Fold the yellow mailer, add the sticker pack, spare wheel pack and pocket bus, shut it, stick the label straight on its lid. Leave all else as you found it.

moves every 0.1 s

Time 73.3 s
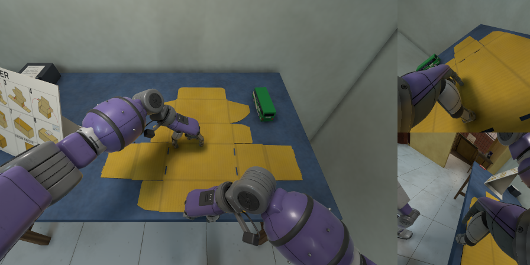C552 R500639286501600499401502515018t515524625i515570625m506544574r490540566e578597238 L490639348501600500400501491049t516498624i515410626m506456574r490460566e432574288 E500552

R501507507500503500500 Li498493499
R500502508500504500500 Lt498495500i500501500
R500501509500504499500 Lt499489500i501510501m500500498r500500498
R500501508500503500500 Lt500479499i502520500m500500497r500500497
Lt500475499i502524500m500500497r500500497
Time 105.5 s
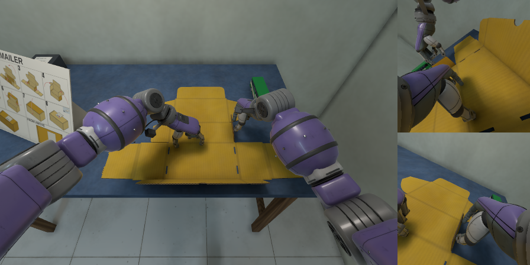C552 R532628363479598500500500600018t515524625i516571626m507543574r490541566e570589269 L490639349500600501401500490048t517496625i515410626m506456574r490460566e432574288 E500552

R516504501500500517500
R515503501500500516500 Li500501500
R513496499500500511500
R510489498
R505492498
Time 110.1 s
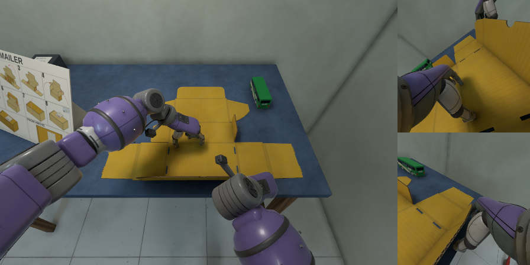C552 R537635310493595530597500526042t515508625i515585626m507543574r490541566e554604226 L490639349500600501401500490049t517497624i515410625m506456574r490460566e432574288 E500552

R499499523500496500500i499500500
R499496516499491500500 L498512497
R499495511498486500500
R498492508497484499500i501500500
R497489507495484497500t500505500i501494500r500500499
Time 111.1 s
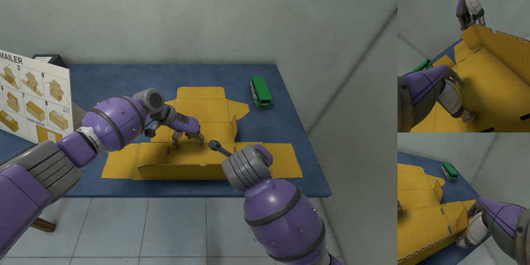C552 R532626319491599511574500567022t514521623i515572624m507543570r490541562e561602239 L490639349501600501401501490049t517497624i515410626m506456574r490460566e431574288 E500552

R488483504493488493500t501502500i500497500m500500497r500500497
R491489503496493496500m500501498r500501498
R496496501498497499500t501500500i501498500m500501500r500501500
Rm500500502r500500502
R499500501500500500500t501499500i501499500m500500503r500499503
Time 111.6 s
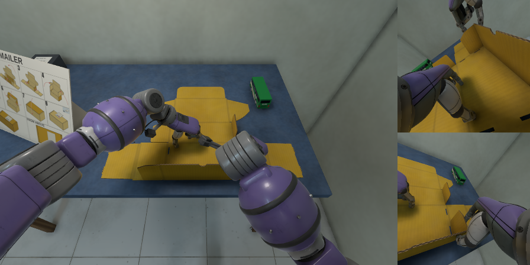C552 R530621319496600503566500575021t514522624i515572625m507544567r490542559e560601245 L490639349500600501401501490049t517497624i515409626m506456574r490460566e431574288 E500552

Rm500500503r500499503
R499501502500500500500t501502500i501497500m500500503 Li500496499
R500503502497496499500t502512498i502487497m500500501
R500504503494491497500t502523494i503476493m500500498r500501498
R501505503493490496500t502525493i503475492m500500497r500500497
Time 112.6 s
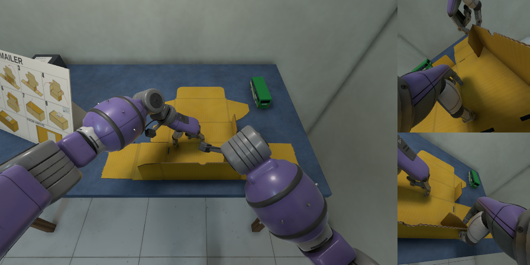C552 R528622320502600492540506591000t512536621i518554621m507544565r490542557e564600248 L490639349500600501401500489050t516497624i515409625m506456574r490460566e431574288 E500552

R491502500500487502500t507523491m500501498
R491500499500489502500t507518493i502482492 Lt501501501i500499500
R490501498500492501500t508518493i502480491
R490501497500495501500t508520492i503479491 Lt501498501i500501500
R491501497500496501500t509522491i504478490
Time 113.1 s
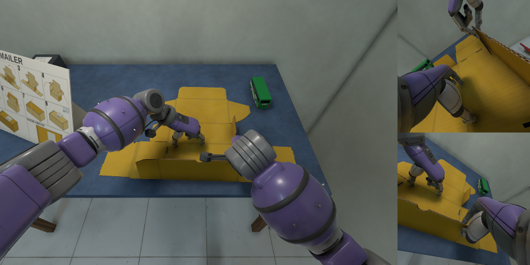C552 R525622319501600493524506597000t512540621i518554623m507545563r490543556e568599248 L490639349500600501401500490055t516502625i515407625m506456574r490460566e431574288 E500552

R491501498500497501500i504477489 Lt502495500
R491502497499497501500t509524489i505476488 Lt502493500i500502500
R491502497499496501500 Lt502492501
R493502497499496501500 Lt503491501i501503501
R495502497500497501500 Lt503490501i501503501
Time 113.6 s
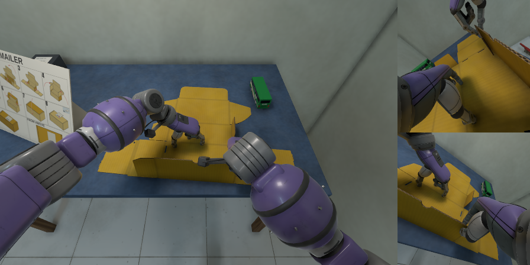C552 R522622317501600493518506598000t512540622i517554624m507545563r490543556e569599247 L490639349500600501401501490056t515503624i515407625m506456574r490460566e431574288 E500552

R495502497500497501500 Lt503489501i501504501
R495502497499496501500t510524489 Lt502488501
R495502497499497501500 Lt502487501
R495502497500498501500 Lt503486501i500505501
Lt503485501
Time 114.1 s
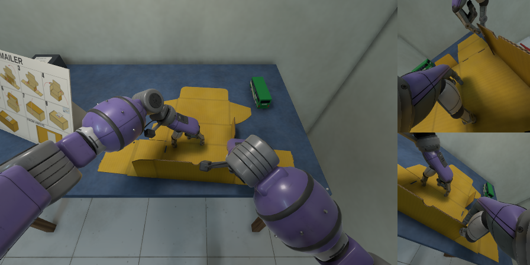C552 R522622316501600494513506599000t513540622i517554624m507545563r490543556e570598246 L489639349501600501401501490054t515501624i516408625m506456574r490460566e431574288 E500552

Lt502485501
Rt510525488 Lt502485501i500505501
Lt502485501i500506501
Lt502485501
Lt502485500
Rt508519492i503482492 Lt502485500
Rt503507498i501494498 Li500507500
Rt500499500i499500500 Li499507500
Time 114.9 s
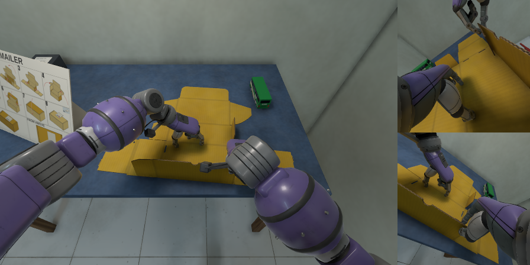C552 R522622315501600494513506599000t514539622i519554624m507545563r490543556e570598246 L490639349500600501401500490048t516496624i515409626m506456574r490460566e431574288 E500552

Rt499499500i498501500
Rt500499500i499502500
Rt501499499i500502499 Lt502489500
Rt501495500i499505500m500500502r500499502 Li500507501
Rt502487501i499514501m500500504r500499505 Lt502490501
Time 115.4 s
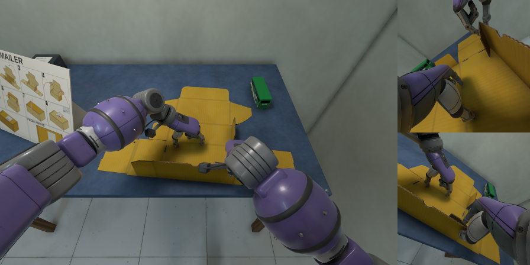C552 R521622315501600494512506599004t512533623i516560624m507545564r490542557e570599246 L490639349500600501401500490048t516495624i515408625m506456574r490460566e431574288 E500552

Rt503479501i499522500m500499504r500498506 Li500507501
Rt504474500i500527499m500497505r500499506 Lt503490501
Rt503475499i500517500m499499507r500499505 Lt503491500i500507500
Rt500491500i500505501
Rt499502501 Lt503491500
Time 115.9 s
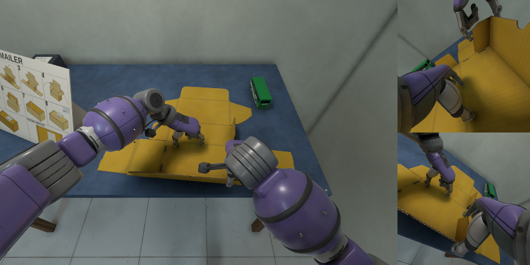C552 R521622315501600494512506599050t516501624i515589625m506543573r490540565e570599246 L490639349500600501401500490048t516496624i515409625m506456574r490460566e432574288 E500552

Rt499504501
R500501501499500500500t500513501i501487500m500500499r500500499 Lt503491501i499508501
R501502501497500500500t501524499i502475498m500500497r500500497 Lt503492501
R501502501496501500500t502533496i503469494
R500501503498502500500t500516498i501487497m500500497r500500497
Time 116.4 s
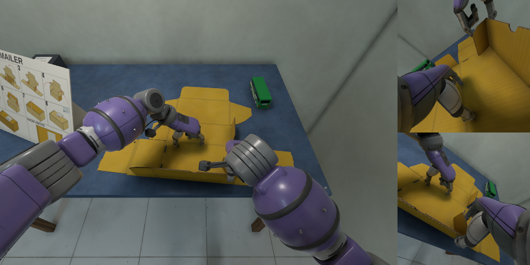C552 R521623315500600490513510599015t516524624i517564624m506543571r490540563e569599247 L490639349500600501400500490048t516496625i515410626m506456574r490460566e432574288 E500552

R500501505499503500500t500513497i500491498m500500497r500500497 Lt503492500i500507500
R501501505500503499500t500505499i499498501m500500497
R501501504500503499500t500501500i499500501m500500497r500500497
R502501504500503500500i499501501m500500497 Lt503492500
R504502504500503500500t499499501m500501498r500501498
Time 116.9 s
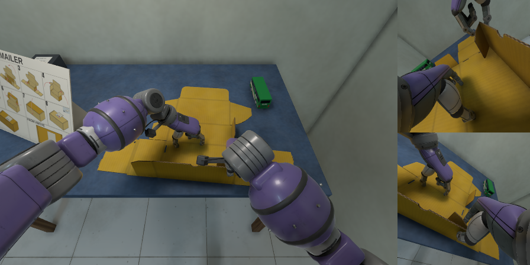C552 R522623316500599490519510598008t516529623i516561624m506543566r490540559e568599248 L490639349500600501400500490048t516496624i515409625m506456574r490460566e432574288 E500552

R505502504500503499500t499499501i499501501m500501500r500502500 Lt503493501
R505502505500503499500m500500502r500501501 Li500507501
R505501505500503500500t499495500i499510501m500500505r500499506
R506501504500504500500t499489500i500515501r500499506
R506501504499506499500t499483499i500518500m500500503r500499505
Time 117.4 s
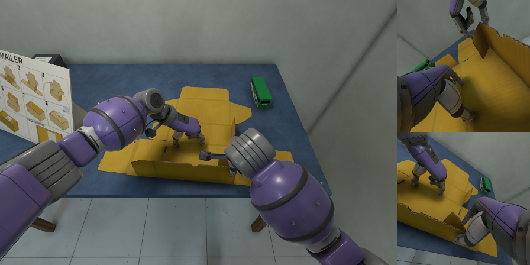C552 R524623318500599490524510597019t516522625i515568625m506544569r490541562e567599248 L490639349500600501401500490048t516496625i515410626m506456574r490460566e432574288 E500552

R506501504499508498500t499481499i500515500m500500502r500500503
R507501504500511498500t499486498m500500504 Lt503493500i500506500
R507501503500512498500
R506500502500510499500 Lt503494500
R505498501500506499500t500501501
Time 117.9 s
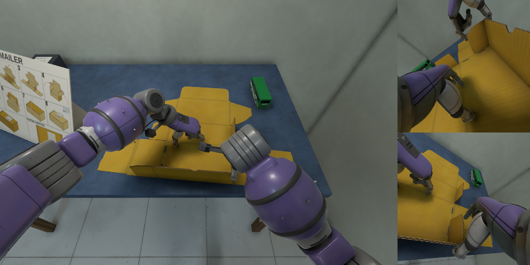C552 R528623319501599489543509590051t514499623i515586625m506544574r490541566e564599249 L490639349500600501401500490049t516497624i515410625m506456574r490460566e432574288 E500552

R505489496t501504501 Li500506501
R506478491t502506501
R506472489500500500500t501506501
R505473490t500505501e483505494
R504484494e476508490
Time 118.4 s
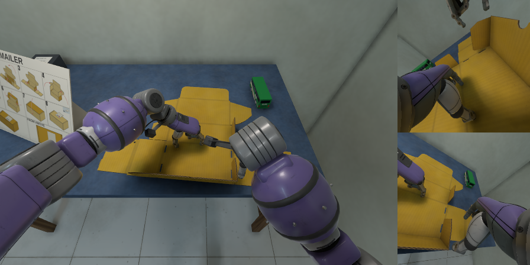C552 R531612315501600490544508589044t516506624i515586625m506544574r490541566e562600248 L490639349501600501401501490049t516497624i515410626m506456574r490460566e431574288 E500552

Rt499502500e486505494 Li500505500
Lt503495501
hold
R499500502500499500500t500496500i500504500 L497510497t501493501
R493498507500493500500t500491500i500509500 L495502497499502500500t500493500i500507500
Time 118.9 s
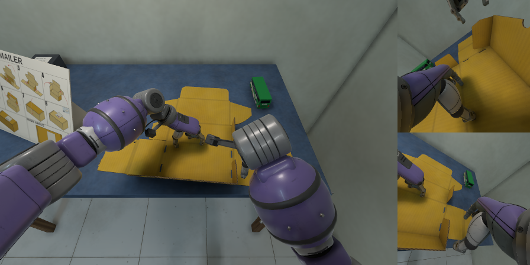C552 R531610314501599490544509589043t515507624i515587625m506544574r490541566e558601247 L490639349500600501401500490048t516497625i515410625m506456574r490460566e431574288 E500552

R487496513501486501500t500488500i500512500 L493491498499505500500t500481499i501520499m500500498r500500498
R485495515501482502500i500508500 L494481499500506500500t501470496i502531496m500500497r500500497
R485494514501482502500 L494476499500505500500t499504500i500495500m500500501r500500501
R485494515502482502500 L491476497500496500500m500500502r500500502e479491497
R488497512501486502500 L489482498500489500500
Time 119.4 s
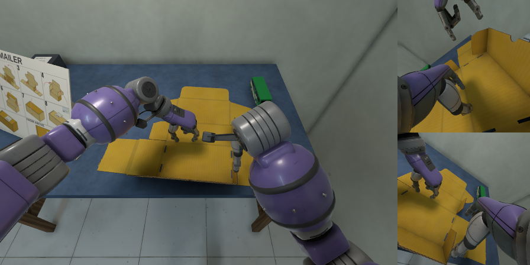C552 R524608321502600492514508599061t515495624i515598626m506544574r490541566e559599253 L486630347500600500400500494032t515486625i515420625m506457574r490460566e425570287 E500552

R494499506501492501500
hold
hold
hold
hold
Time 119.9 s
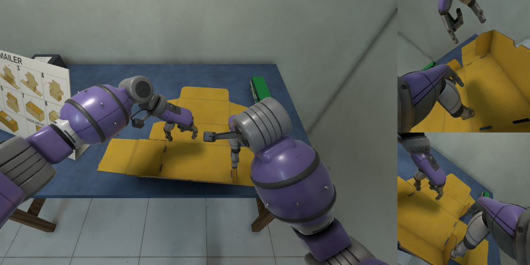C552 R522607323502600493507507600061t515495624i515598626m506544574r490541566e560599254 L484628347500600500401500488041t515492624i515415625m506456574r490460566e422570286 E500552

R496499504500495500500 L496494499500495500500
R492497508501491501500 L492489498500490500500
R491497509501489501500 L490488497500488500500
R491498508500489501500 L489488497500488500500
R488499509500486502500 L487484497500485500500
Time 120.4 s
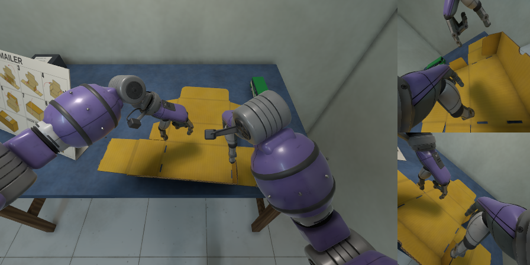C552 R519606327502600494492506599061t515495624i515598626m506544574r490541566e560597257 L480622346500600501404500472041t515492624i515415625m506456574r490460566e414569283 E500552

R486502509501483502500 L486481496499483500500
R485506506501482501500 L484478496499482500500
R485508504500482500500 L484479496500481500500
R485509503500482500500 L486486493499481500500
R486509502500482500500 L488494491498481500500
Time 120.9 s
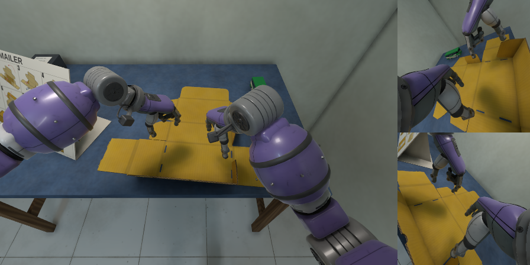C552 R510609330502600495459505591061t515495624i515598626m506544574r490541566e562595261 L472611344500600500420500441041t515492624i515415625m506456574r490460566e403566276 E500552

R486509503500482500500 L488498490498481501500
R485512503500482501500 L488498489498481501500
R485523502500484501500 L488498489497481501500
R487533501500488500500 L488499490497481501500
R490540501500491500500 L488499489497481501500
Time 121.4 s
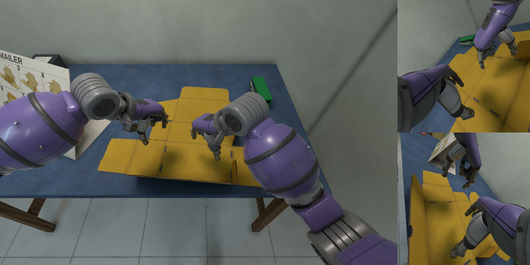C552 R503619331504600496434506575061t515495624i515598626m506544574r490541566e562594262 L466610338499600495446496416041t515492624i515415625m506456574r490460566e398567270 E500552

R494539501500495501500 L488498489498482501500
R497537500 L488498489498482501500
R499533499 L488499489497481501500
R500524499501500500500 L488498490497481501500
R500518499 L488498489497481502500
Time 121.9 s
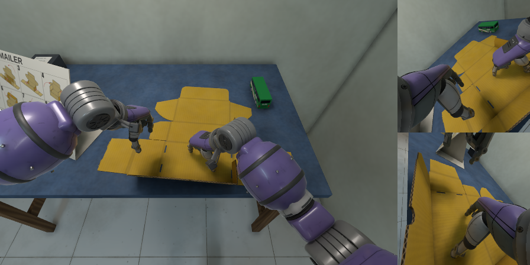C552 R501638331504600496430505571061t515495624i515598626m506544574r490541566e561597258 L459609332500600491478491403041t515492624i515415625m506456574r490460566e395567266 E500552

R500514500 L488498489498482502500e497499497
R501513499 L489499489498482501500
R502514499 L488499490497482501500
L488499492497483501500
Ri501503499 L493499496498489501500
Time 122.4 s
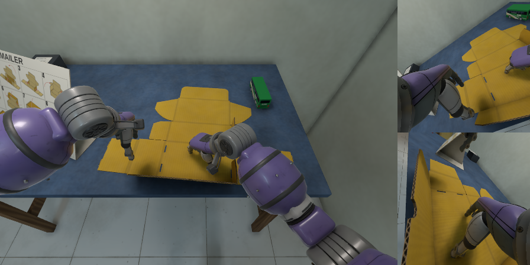C552 R500639333500600500430500571060t515495624i515597626m506544574r490541566e561597257 L453608326502599487513487402041t515492624i515415625m506456574r490460566e394568264 E500552

hold
hold
Ri501503499 L499501502
Ri501504499 L499501501500499500500
R501512499 L501502494502493499500
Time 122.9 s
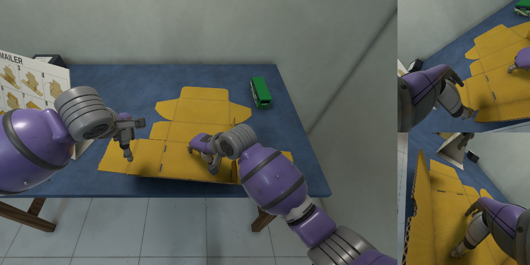C552 R501640332500600500430500571061t515495624i515597625m506544574r490541566e561597257 L452608325503599487518487403041t515492624i515415625m506456574r490460566e394568264 E500552

Ri501504500 L502504488504487498500
L503505485505483497500
L503505485505483497500
L503505485505483498500
Ri501505499 L503506486505483498500
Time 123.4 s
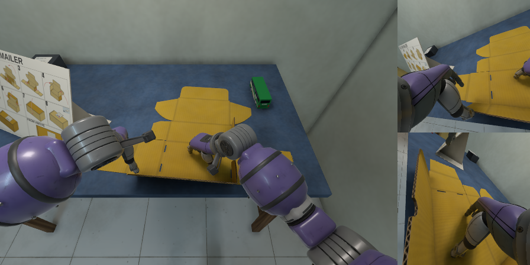C552 R500640333500600500430500571060t515495624i515597626m506544574r490541566e561597257 L454610317510599497544493410041t515492624i515415625m506456574r490460566e396574259 E500552

L502506486505483498500e507511493
L502505487505483498500
Rt500499500 L502505487505483498500
L502505487504483498500
L503504488504484497500e509510497
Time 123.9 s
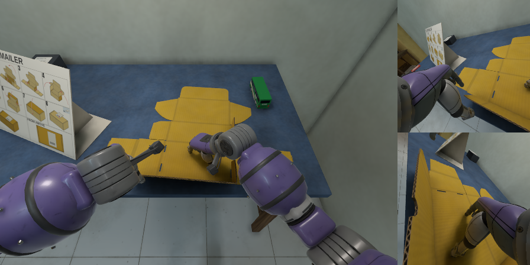C552 R501640333500600500430500571060t515496625i515598626m506544574r490541566e561597257 L455612309513598512573499431041t515492624i515415625m506456574r490460566e401581254 E500552

L505504489505485497500e497487520
Rt500498499 L507503492504489498500e489462545
L501503494503490499500e490448554
L496503495501490499500e496453546
L496503494501490499500e503463537
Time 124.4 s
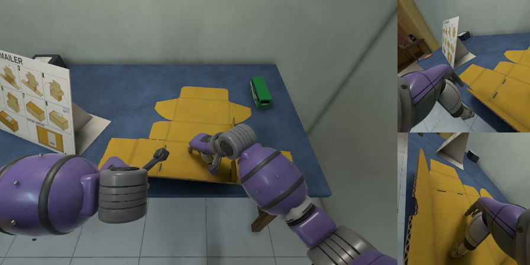C552 R500640332500600500430500571062t515495624i515599626m506544574r490541566e561597257 L457614304513597523586500448041t515492624i515415625m506456574r490460566e398565273 E500552

Ri501504498 L498503492502488498500e512466536
L498505493503486498500e515475529
Ri502503499 L499516496502489499500e512499511
L501527499501493500500e508520495
L501535502e506526489
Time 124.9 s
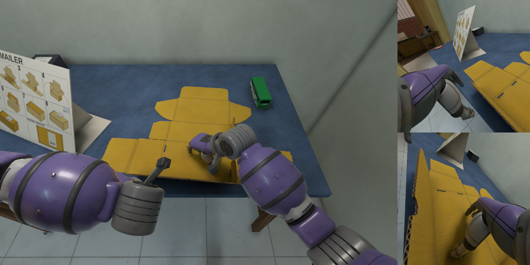C552 R501640333500600500430500571062t515495624i515600625m506544574r490541566e561597257 L457623301511595530594500465041t515492624i515415625m506456574r490460566e405560283 E500552

Rt500499501i501502500 L501536506e504522489
L503529513
L506519520
Rt501500500i501502500 L507512525
Rt500500499 L507508528
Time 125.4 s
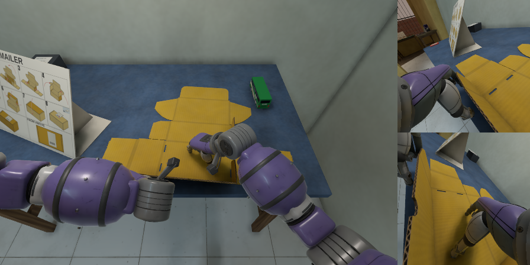C552 R500640333501600500430500572062t515495625i515599625m506544574r490541566e561597257 L459634309510595529594501465041t515492624i515415625m506456574r490460566e409567281 E500552

Rt500498500i501500501 L505503527500501499500
Rt500503501i500494502m500500499r500500499 L503500523499504500500e502492508
Rt500509502i500489502m500500497r500500497 L501497517499509500500e497488507
Rt501515502i501483501 L501494512498514501500e493486504
Rt501526502i502472501m500500497r500500497 L502492509496516502500e492485503
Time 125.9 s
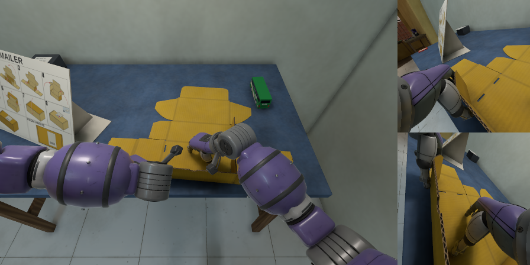C552 R500639333501600500430501571056t515499626i514597626m506544571r490541563e561597257 L461633319514596525587500451041t515492624i515415625m506456574r490460566e409562285 E500552

Rt501528501i502469500m500500497r500500497 L504490507495516503500e493485504
Rt501520501i502475501m500500497r500500497 L505488505495516503500e494485505
Rt501508501i502485501m500500497r500500497 L506486505495516504500e496484506
Rt501499500i501494501m500500497r500500497 L507485505494515505500i500500501
Rt501494499i501498500m500500497 L509485505494514506500t501500500
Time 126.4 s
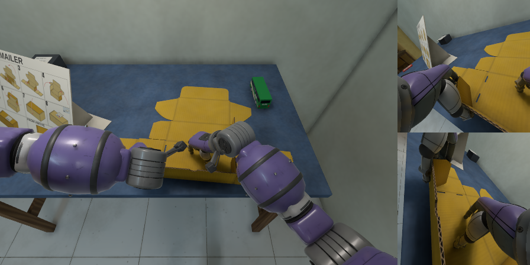C552 R500639333501600499430501572040t515511627i515588627m506544566r490541558e561597258 L464626321511599511569500428042t514492624i515414626m506456574r490460566e407554287 E500552

Rt500493499i501500500m500500497r500501498 L512483503493514507500
Rt500492499m500500497 L512483502493512507500
Rt500491499i500503500m500501498 L508490502496507505500
Rt500493499i500503500m500500501r500501500 L503497502i501501499
Rt500494499i500504500m500500503r500500502
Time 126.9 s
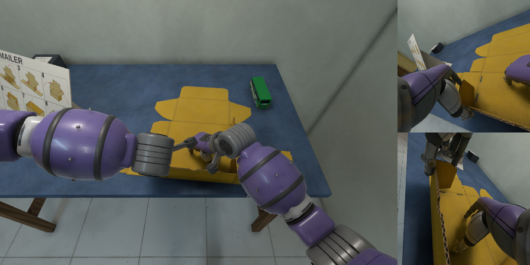C552 R500639333500600500430500571051t515501626i514590627m506544564r490542557e561597257 L467621321504600503558500419042t515492624i515414625m506456574r490460566e410550291 E500552

Rt501494499i501505499m500499504r500500503
Rt500498500i501503500m500500504r500499503 L500501502499501500500t500501500i500503500
Rt500504500i501499500m500500501r500500501 L500503503497505502500i500501500
Rt500504500i501499500m500500499r500500499 L499504503495508503500t501488500i501513500m500500499r500500499
Rt500507500i501495500m500500497r500501498 L499505503493510504500t502475497i503525497m500500497r500500497
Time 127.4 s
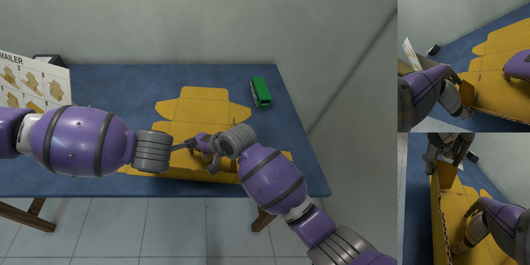C552 R500639333500600500430500571051t515501626i514591627m506544567r490542559e561597257 L467622322501600498551498414034t515488625i515421625m506456574r490460565e410549292 E500552

Rt500504501i501497501m500500497r500501498 L499505503493511504500t503466493i504533493e500492503
Rt500501500i501500500m500501498r499501498 L503504502496513502500t502474494i503523494m500500497r500500497e499492502
Rt500498500i501502500 L507501501499514499500t502474491i503523492m500500497r500500497e497494500
Rt500497499i501504499m500500501r500499501 L508500501499514498500t503476492m500500497
Rt500496499m500499503r500499503 L508500501500513498500t505477492i501516494m500500497r500500497
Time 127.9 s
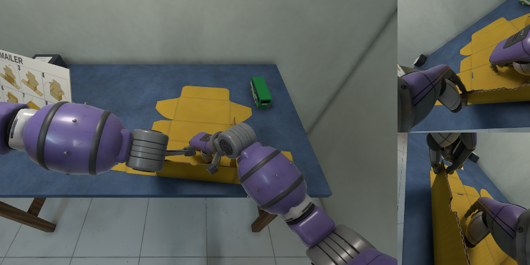C552 R500639333501600500430501572053t515501625i514593626m506544565r490542558e561597258 L469623321498600492529493404000t512463620i519449620m506456568r490460561e409545292 E500552

Rt500496499i501502500m500499504r500499503 L509499501500513498500t507480493i500511496m500500497
Ri501503500m500500504r500499503 L510499500500511498500t508479492i501514495m500500497r500499497
Rm500500503r500499503 L511500499500508499500t510478491i503517493m500500497
Rt501498500i502501500m500500503 L510500498500505499500t510477490i504520491m500500497r500499498
Rt501499500r500500502 L509501497500504499500t509476490i503521490m500499498r500499498
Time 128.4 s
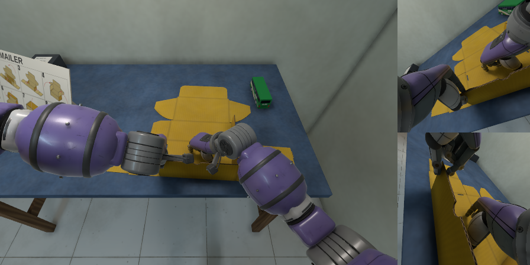C552 R501639333501600500430501572060t514496625i513598625m506544571r490541563e561597257 L472622320498600493514494401000t512461622i517447623m506456564r490458557e407544291 E500552

Rm500500502 L510501496500504498500t510476489r500499499
Rr500500502 L510501496499504498500r500499499
Ri503499501 L509501496499504499500
Rm500500501 L507501496499504499500
L507501496499504499500
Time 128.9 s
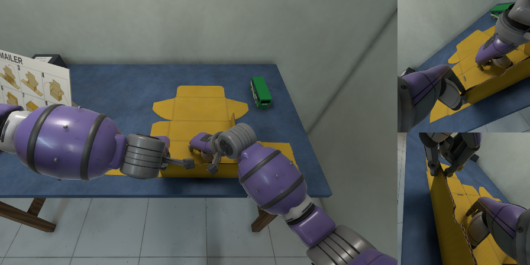C552 R501640333501600500430501572061t513496624i512599625m506544573r490541565e561597257 L474622318498600493508493400000t513461622i517447623m506455563r490457556e407544291 E500552

L506501496500503499500t510475488
L506501497500503499500
Rt502500500 L505501497499503499500
L505501497
Lt510474488
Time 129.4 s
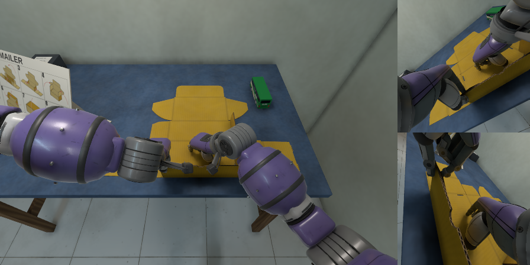C552 R501640333501600500430501572062t513495624i512600625m506544573r490541565e561597257 L475622316498600494504494400000t514462622i517447623m506455563r490457556e407544291 E500552

L504501499499501499500
hold
Lt511474487
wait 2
Lt506486495i502511496
Lt499500500i500500501
Lt500501500i500499500
